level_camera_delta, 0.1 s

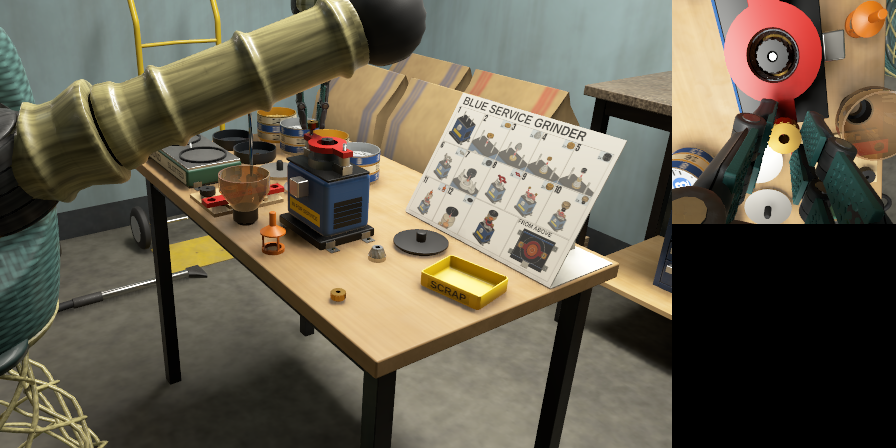R -42 376 1366, 0 100 0, -99 0 -14, 23. Base. Camera 611, 1 41 91, 100 -2 0

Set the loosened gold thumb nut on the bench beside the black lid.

R504481495500516500497 B500500500
